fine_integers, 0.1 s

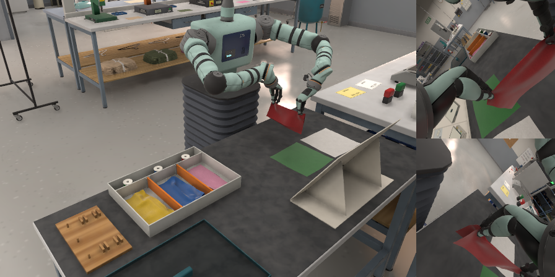R 318 41 164, 0 1 -100, 1 100 1, 0, tips 13 35 106, 18 47 106, 3 44 107. L 473 38 164, -1 0 -100, 1 100 0, 0, tips 12 -34 106, 14 -45 106, 4 -41 105. Base. Camera 1300 -1217 856, -66 56 -50, 65 76 0
31840,4119,16401,-193,-31405,-95,0,1293,3514,10574,1754,4691,10574,251,4418,10677,47333,3839,16417,-214,-31349,33,0,1153,-3388,10567,1433,-4491,10588,443,-4073,10522,0,0,0

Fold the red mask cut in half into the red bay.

32644,1080,16521,-181,-31372,-20,0,1467,5999,9582,1664,3319,9999,371,3377,10139,48073,803,16602,-192,-31395,67,0,1456,-5752,9587,1660,-2937,9929,422,-3498,10218,1,-4,0
